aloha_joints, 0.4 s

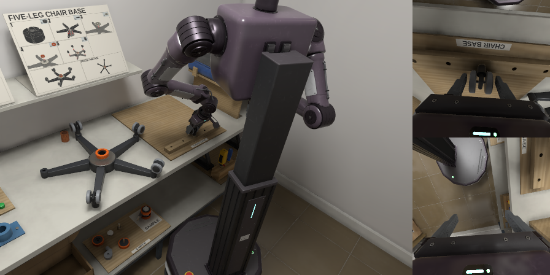R joints -41 2 -5 128 34 -87 45, 239 -246 176, 0 0 -100, 96 26 0, 110. L joints 37 16 -90 79 -38 -67 144, 391 26 64, 38 15 -91, -37 93 0, 65. Torso joints 901. Base. Camera -778 628 961, 70 -41 -58, -42 -90 13
[0.638, 0.287, -1.577, 1.381, -0.660, -1.175, 2.507, 0.59, -0.711, 0.033, -0.083, 2.240, 0.600, -1.518, 0.789, 1.00, 0.901, 0.000, 0.000, 0.000]

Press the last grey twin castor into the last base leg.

[0.639, 0.289, -1.579, 1.382, -0.654, -1.170, 2.506, 0.23, -0.711, 0.032, -0.083, 2.239, 0.600, -1.518, 0.789, 1.00, 0.901, 0.000, 0.000, 0.000]
